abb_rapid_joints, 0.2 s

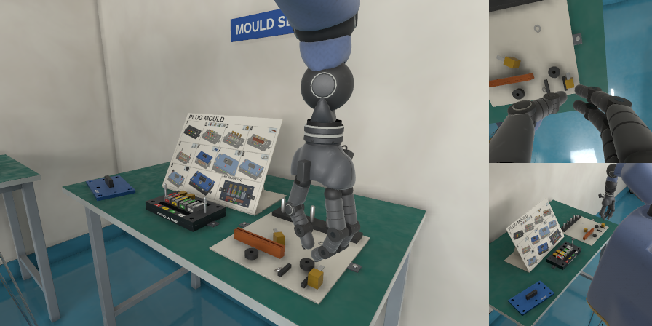R joints 110 62 -128 99 -68 6 -149, 714 -546 876, 0 0 -100, 8 -100 0, 11, tips 0 -18 177, 15 17 178, -15 16 178. Torso joints 710. Base. Camera 378 -854 1136, 51 82 -26, 85 -53 -1
MoveAbsJ [109.9,61.8,-128.4,99.0,-68.4,5.6,-149.4], vmax, fine, tool0;
g_MoveTo 11.5;
Set_thumb [0.0,-17.6,176.9];
Set_index [15.2,16.6,178.3];
Set_middle [-15.2,16.1,178.3];
Set_torso [710.1];
Set_base [0.0,0.0,0.0];

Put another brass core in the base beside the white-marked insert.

MoveAbsJ [108.6,61.5,-128.4,98.5,-67.3,5.1,-149.3], vmax, fine, tool0;
g_MoveTo 10.9;
Set_thumb [0.0,-17.4,176.9];
Set_index [15.2,15.9,178.4];
Set_middle [-15.2,16.4,178.5];
